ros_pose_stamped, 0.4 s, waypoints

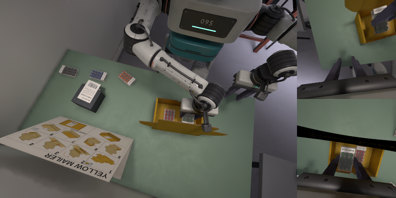R 477 52 851, 0 0 -100, 14 -99 0, 55. L 339 220 893, 0 0 -100, 0 -100 0, 42. Base. Camera 676 -82 1501, -33 -10 -94, -29 96 0
right_pose: {position: {x: 0.4767, y: 0.0518, z: 0.8512}, orientation: {x: -0.997, y: -0.073, z: 0.001, w: 0.002}}
right_gripper: {position: 0.0554}
left_pose: {position: {x: 0.3390, y: 0.2196, z: 0.8925}, orientation: {x: -1.000, y: 0.000, z: -0.001, w: 0.000}}
left_gripper: {position: 0.0423}
base: {forward: 0.0000, left: 0.0000, turn_left: 0.000}

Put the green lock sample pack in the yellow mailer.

right_pose: {position: {x: 0.4775, y: 0.0512, z: 0.7870}, orientation: {x: -0.997, y: -0.072, z: 0.001, w: 0.002}}
right_gripper: {position: 0.0524}
left_pose: {position: {x: 0.3391, y: 0.2196, z: 0.8924}, orientation: {x: -1.000, y: 0.000, z: -0.002, w: 0.000}}
base: {forward: 0.0000, left: 0.0001, turn_left: 0.000}
